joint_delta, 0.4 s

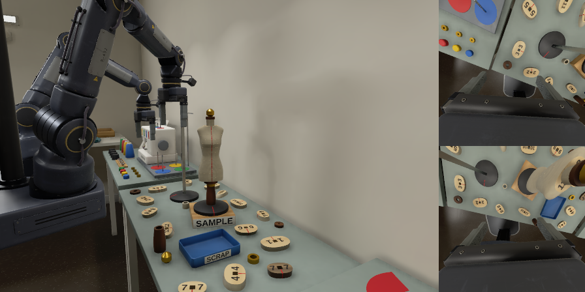R joints -12 15 6 101 -22 72 26, 414 -164 353, 0 0 -100, 0 -100 0, 110. L joints -13 33 -3 91 -21 61 21, 495 162 267, 0 0 -100, 0 -100 0, 110. Torso joints 528. Base. Camera -145 -924 429, 71 68 -17, 69 -72 0

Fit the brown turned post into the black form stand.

R500498500502500500500500 L499498500503499499501500 B557573515
